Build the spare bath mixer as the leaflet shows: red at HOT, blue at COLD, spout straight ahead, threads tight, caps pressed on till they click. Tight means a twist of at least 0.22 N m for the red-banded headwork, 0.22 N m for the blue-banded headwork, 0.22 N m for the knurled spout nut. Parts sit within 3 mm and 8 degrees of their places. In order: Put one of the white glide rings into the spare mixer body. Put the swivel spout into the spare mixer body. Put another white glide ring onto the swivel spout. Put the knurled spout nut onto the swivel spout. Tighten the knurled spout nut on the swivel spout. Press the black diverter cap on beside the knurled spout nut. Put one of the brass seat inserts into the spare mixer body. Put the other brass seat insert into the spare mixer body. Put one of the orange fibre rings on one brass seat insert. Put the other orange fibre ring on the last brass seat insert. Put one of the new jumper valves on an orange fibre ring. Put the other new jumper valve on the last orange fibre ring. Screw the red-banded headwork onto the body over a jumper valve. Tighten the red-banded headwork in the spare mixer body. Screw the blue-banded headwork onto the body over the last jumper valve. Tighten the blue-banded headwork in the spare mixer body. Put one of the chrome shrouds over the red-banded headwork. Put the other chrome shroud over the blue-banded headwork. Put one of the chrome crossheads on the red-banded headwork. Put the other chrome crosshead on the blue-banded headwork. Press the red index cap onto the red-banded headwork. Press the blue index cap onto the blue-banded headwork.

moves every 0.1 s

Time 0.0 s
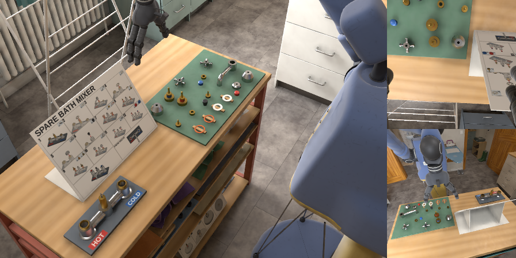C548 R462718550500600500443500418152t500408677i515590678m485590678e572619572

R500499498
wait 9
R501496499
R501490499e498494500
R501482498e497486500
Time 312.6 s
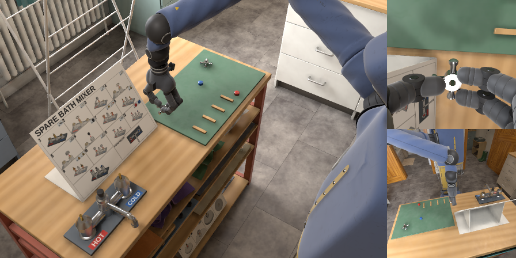C548 R470764515500600500582500443012t500481658i515516660m485516660e568647557

R480487435e463480467
R479486436e462479464
R478486436e462488465
R477487437e463495466
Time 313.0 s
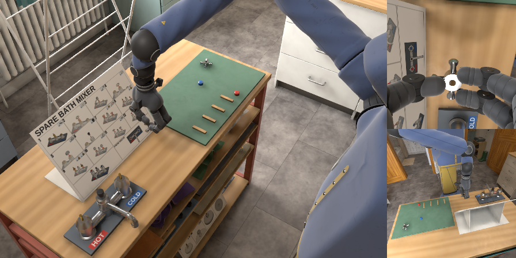C548 R461759489500600500582500443012t500481658i515516660m485516660e552639542

R475488438
R473488438
R473489437500499500500
R472490437e462500454
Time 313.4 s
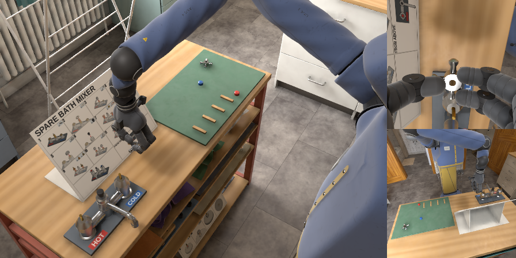C548 R449755463501600500583500444012t500481658i515516660m485516660e536638526

R470491438e466489447
R469491440e469485442
R468492440e469493442
R467494442e470504445
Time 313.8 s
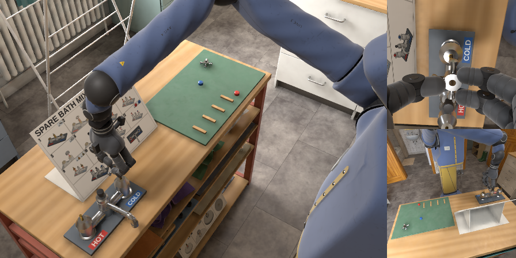C548 R436752438501600500583499444012t500481658i515516660m485516660e522633502

R465497442e470510443
R463499443e471513439
R463503445e473517439
R465509449e476521440
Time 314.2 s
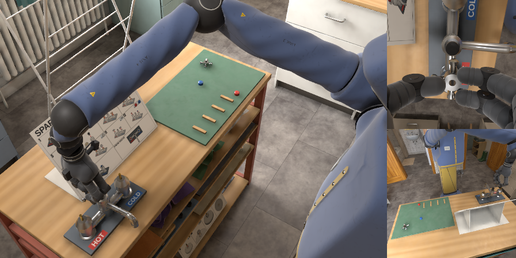C548 R420753415501600500583499444012t500481658i515516660m485516660e510637477

R473516461
R484520477
R493516492
hold
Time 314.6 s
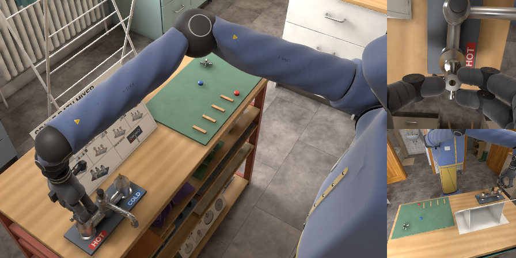C548 R413760406501600500583499444012t500481658i515516660m485516660e504645462

hold
hold
hold
hold
R501499500
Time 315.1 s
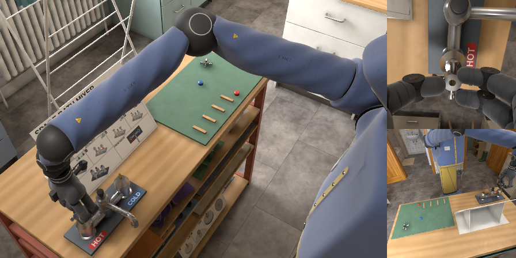C548 R413760407500600500583500444012t500481658i515516660m485516660e504645463

R502499501
R502499501
hold
hold
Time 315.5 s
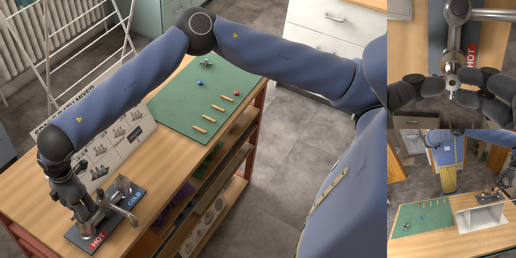C548 R413760407500600500583500444012t500481658i515516660m485516660e504645464

hold
R502499499
R504499499
R504500500
R502502500
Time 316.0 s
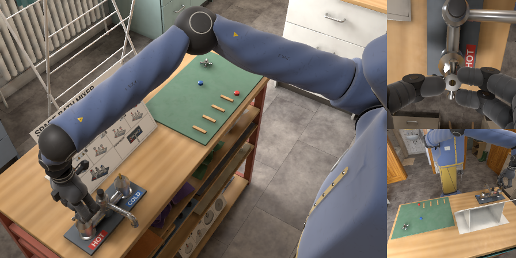C548 R414761407500600500583500444012t500481658i515516660m485516660e504645465

R501504499
R501505499
R501504499
R501504500
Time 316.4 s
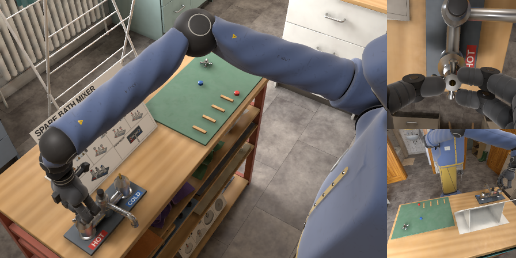C548 R414763407500600500583500444012t500481658i515516660m485516660e504647465

R501504500
R501504500
R501504499
R501504499
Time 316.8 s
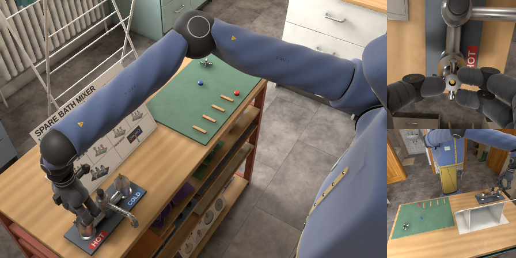C548 R414766407500600500583500444012t500481658i515516660m485516660e503648465

R501504499
R501504500
R501504500
R501503500
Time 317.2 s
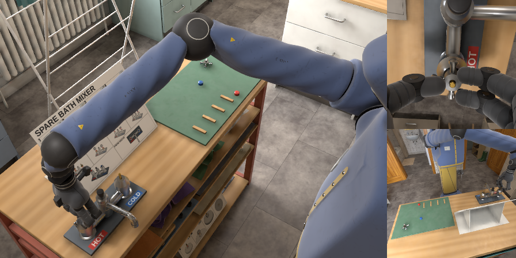C548 R414768407500600500583500444012t500481658i515516660m485516660e503650465

hold
hold
R502499499
hold
Rt500506497i500495498m500495498
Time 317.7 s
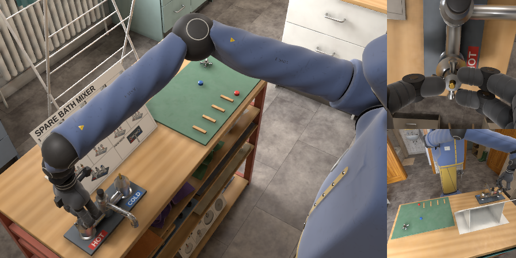C548 R414768407500600500583500444012t500481658i515516660m485516660e503650465

R501498500t500502499i500498499m500498499
Rt500499500i500501500m500501500
Rt500498500i500502500m500502500
R501498499t500496500i500504500m500504500
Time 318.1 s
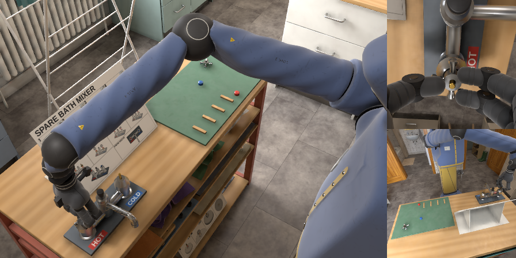C548 R414768407500600500583500444013t500480658i515516660m485516660e503650465

R501497499t500495500i500506500m500506500
R501496500
R502487503
R505477508500499500500
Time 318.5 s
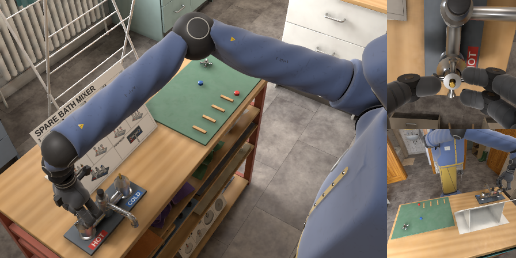C548 R414766408500600500583500444024t500476658i515522660m485522660e503649466

R512473523
R521476540500499500500e516479539
R526481554500498500500e521479550
R528485559500497499500e524483554
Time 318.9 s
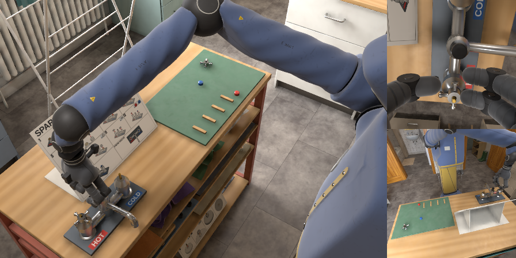C548 R421757422499600500584501446024t500476658i515522660m485522660e511639481

R529490560500497499500e525488554
R529493560500496499500e526490552
R529495559500496499500e528492550
R528496559500496499500e529493546
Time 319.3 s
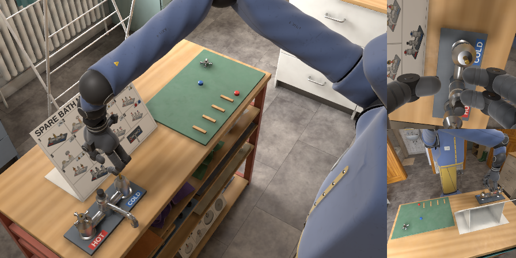C548 R433754448499600500587501450024t500476658i515522660m485522660e523634504

R528497559500496499500e530494544
R528498558500496499500e530495541
R529498559500497499500e532496540
R529499558501497499500
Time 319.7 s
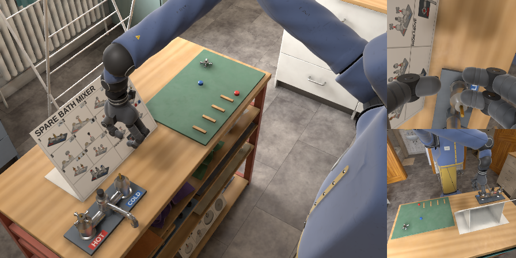C548 R446753473500600499589500455024t500476658i515522660m485522660e538630523

R528500559501496499500
R528501558500496500500
R528501558500496500500e535499533
R528501559501497500500e535498529
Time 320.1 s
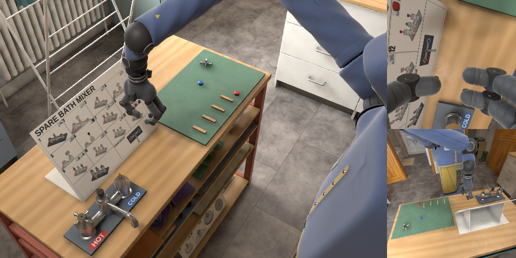C548 R458754498499600499592500461024t500476658i515522660m485522660e554630538

R528501558501496499500e533500526
R529503558500496499500e534504527
R528502558500496500500e536515532
R528503559501497500500e536521533
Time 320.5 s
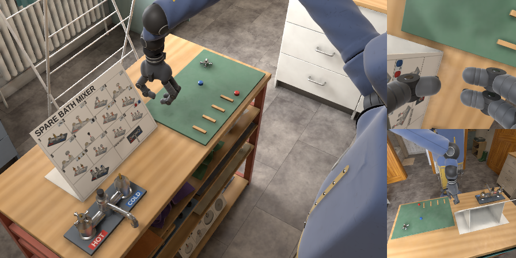C548 R470755523500600499594500466024t500476658i515522660m485522660e570631550

R528504559501497500500e533517527
R528504558501496500500e532509521
R528505557501496499500e530507517
R528505558501496499500e528509516
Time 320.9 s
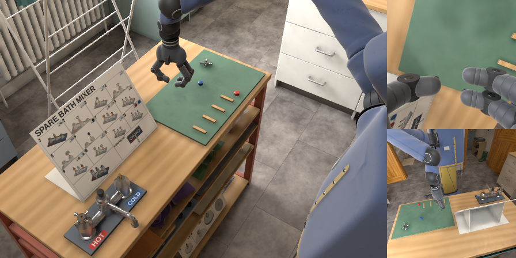C548 R482758549500600499596500471024t500476658i515522660m485522660e585636560

R527506558501496500500e529520520
R528508558501497500500e530524521
R528510558501497500500e526520516
R528510558501496500500e522512511
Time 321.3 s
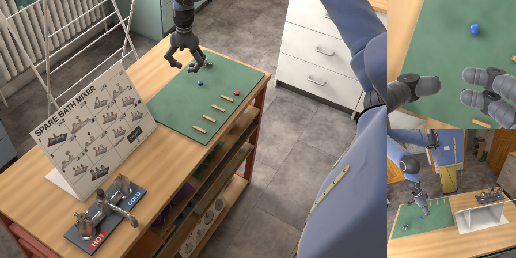C548 R494762574500600499597500476024t500476658i515522660m485522660e598643568

R527511557501496500500e519513510
R527512556501496500500e518524513
R527516556501497500500e516528513
R527521555501497500500e511525510
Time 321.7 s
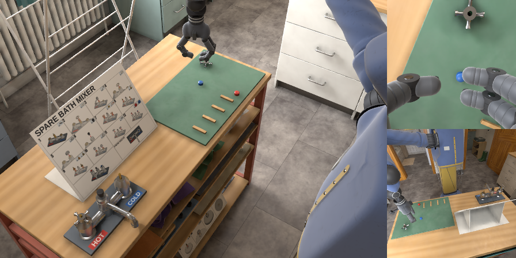C548 R505768598500600499598500482024t500476658i515522660m485522660e607650573

R524526549
R520529541501498500500e504530508
R513527526e500530507
R507522512e497521504
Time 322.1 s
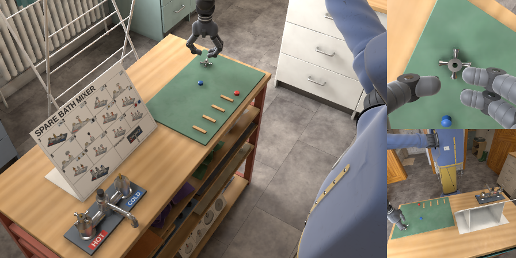C548 R514780616500600499599500485024t500476658i515522660m485522660e610660576

R502511502
R500502499
hold
hold
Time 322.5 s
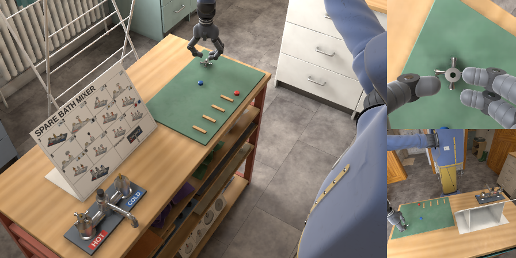C548 R514783617500600500599500485024t500476658i515522660m485522660e610662576

hold
hold
R500498497
hold
R500497497
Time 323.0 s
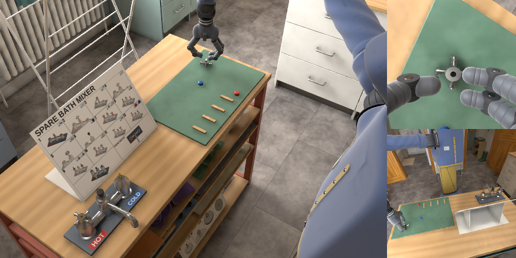C548 R514784617500600500599500485024t500476658i515522660m485522660e611662576

hold
hold
hold
R501506499t500501500
R502513499
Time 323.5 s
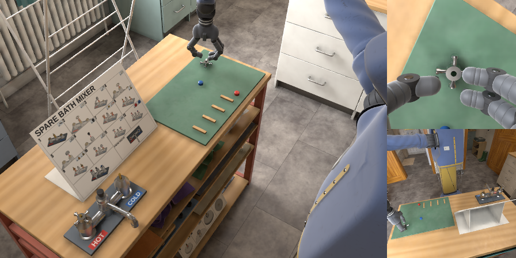C548 R514784617500600500599500485024t500476658i515522660m485522660e610662576

R502516499500501500500
R501513499e498516502
R501507499
hold
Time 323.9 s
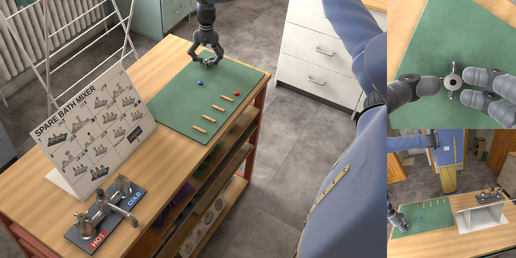C548 R515791617500600499599500484023t500477658i515522660m485522660e610667577

hold
hold
R500498498
hold
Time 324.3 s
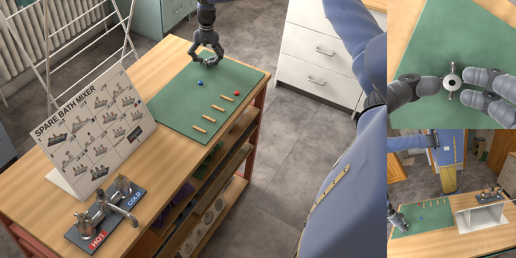C548 R515790617500600500599500484023t500477658i515522660m485522660e610667577

Rt500500501
hold
hold
hold
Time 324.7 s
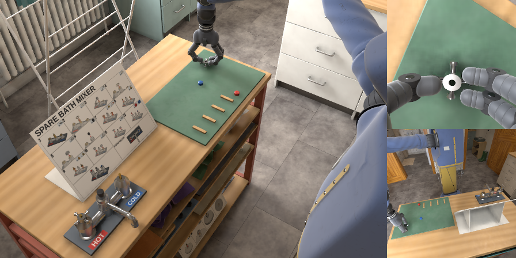C548 R514790617500600500599500484023t500477659i515522660m485522660e610667577

Rt500505500i500495500m500495500
hold
Ri500495500m500495500
Rt500503500i500495500m500495500
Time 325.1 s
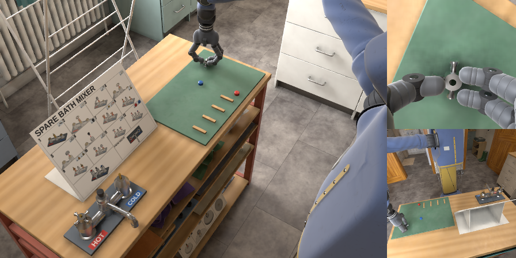C548 R514790617500600500599500484014t500481659i515518660m485518660e610667577

Rt500498500i500495500m500495500
Ri500499500m500495500
Rt500501499i500499499m500499500
Rt500506498i500497498m500499499
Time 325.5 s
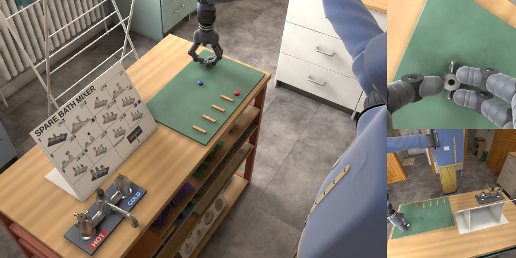C548 R515790617500600500599500484012t500480659i515515660m485514660e610667577

Rm500499498
Rt500505497i500496498m500498498
R501494498t500505497m500497498
R500484495i500495497
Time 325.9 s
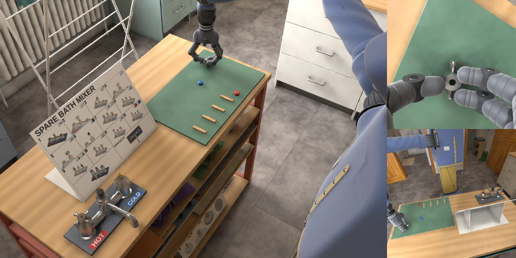C548 R515789617500600500599500484012t500481659i515516660m485515660e610667577

R495474485
R487470468500501500500t500506497
R480472454500502500500i500494497m500496498
R477476445500503499500t500507496m500495497e486490495
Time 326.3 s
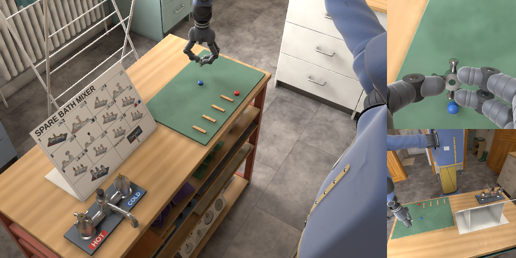C548 R508778603499600500598501482012t500481659i515516660m485515660e611662576

R476480442500504499500i500493497e482490494
R475482441500505500500e479490493
R476484440499505500500
R476484439499504500500
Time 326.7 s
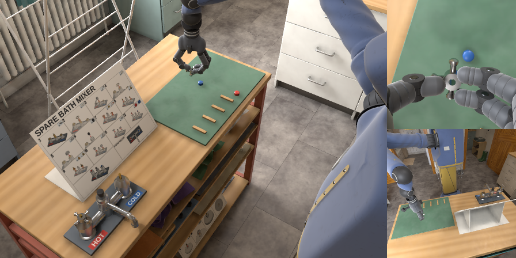C548 R498772579500600501597500475012t500481659i515516661m485515660e604657574

R475485440499504500500
R475486440499504500500e471494490
R475487439499505500500e467484485
R475486439499505500500e464479481
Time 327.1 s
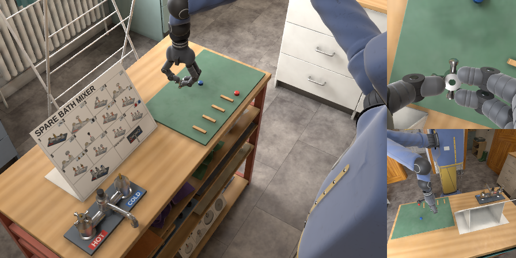C548 R487767554500600500595500469012t500481659i515516661m485515660e593652569

R476486439500505500500e464484481
R476487441500504500500e465493483
R476489441499504500500e465498483
R475489440499504500500e463491478
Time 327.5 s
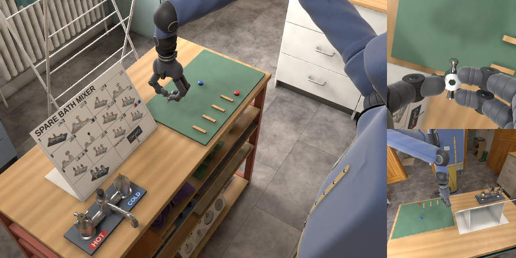C548 R476762529500600500593500463012t500481659i515516661m485515660e578646561

R476490439499505500500e461481471
R475488438499505500500e462483470
R476489439500504500500e462493472
R476490440500504500500e463499473
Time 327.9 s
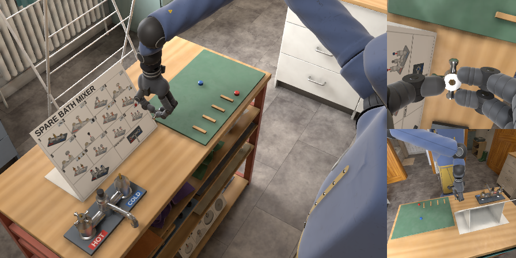C548 R465758504500600501590500457012t500481659i515516661m485515660e561640549

R475491441499504500500e463499471
R475492440499505500500
R475493439500505501500
R476494439500504501500e463497462
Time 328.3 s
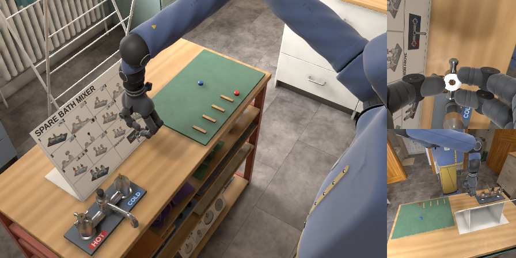C548 R454756479500600500587500450012t500481659i515516661m485515660e545639536

R476495439500504500500e465486454
R475495438500504500500e465490452
R476499440500504501500e467502457
R477503445500503501500e469509461
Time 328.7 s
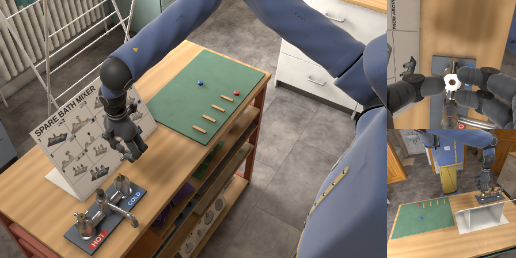C548 R444755454500600501584500446012t500481659i515516661m485515660e530635516

R482508456e474513469
R489513472e482514481
R495513486e491512493
hold
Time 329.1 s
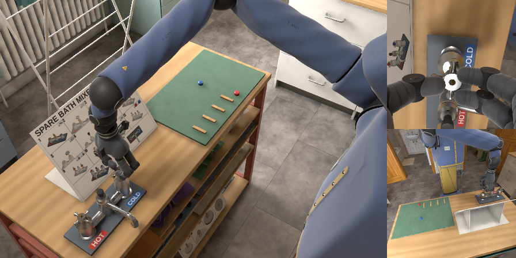C548 R439760444500600500584500445012t500481659i515516661m485515660e522639507

R501500498
hold
hold
hold
hold
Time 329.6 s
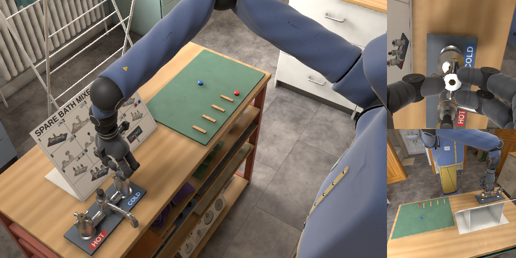C548 R439760444500600500584500445012t500481659i515516661m485515660e522640507

R501499499
hold
R501499499
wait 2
R500499499
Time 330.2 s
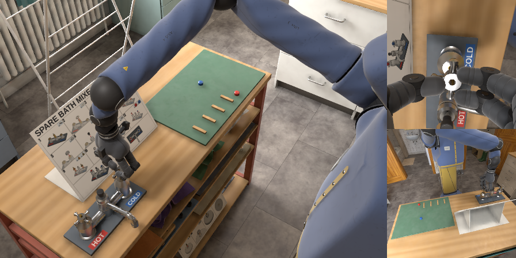C548 R439761444500600500584500445012t500481659i515516661m485515660e522640507

R500499500502500500500i500493496
R500499500503500500500
R500501499
R500503499
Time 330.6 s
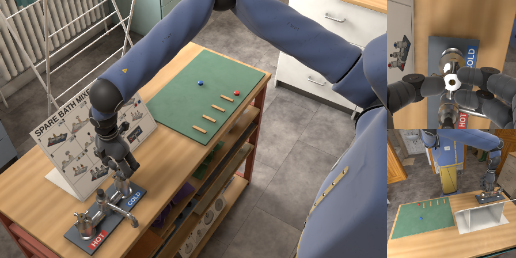C548 R439761444500600503584501445012t500481659i515516660m485515660e521639505

R500505499
R501505499
R501505499
R501504499
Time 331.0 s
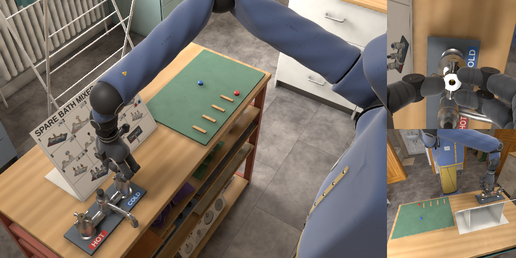C548 R439764445500600503584501445012t500481659i515516660m485515660e521641505

R500504498
R500504498
R500504499
R501503499
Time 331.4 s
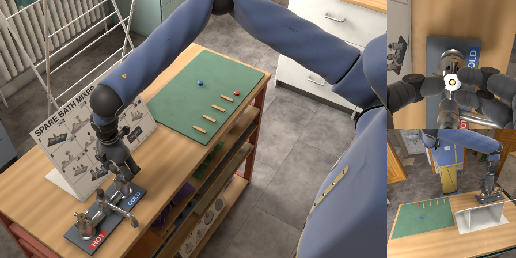C548 R439766445500600503584501445012t500481659i515516660m485515660e520643505

R501503499
R500504499
R500505499
R501504498
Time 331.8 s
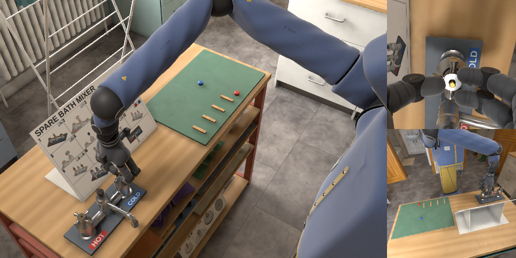C548 R439768445500600503584501445012t500481659i515516660m485515660e520644506

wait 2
R500499499t500506497i500494497m500497499
R500498499t500502499i500498499m500499500
Rt500499500i500501500m500501500
Rt500498500i500502500m500502500
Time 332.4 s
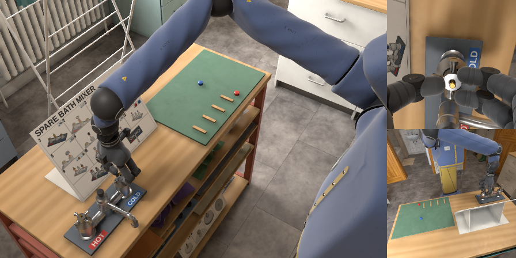C548 R439768445500600503584501445012t500481659i515516660m485515660e519644506

R501498498t500496500i500504500m500504500
R501496499t500494500i500506500m500506500
R503488501t500496500m500506500
R507480506t500499500
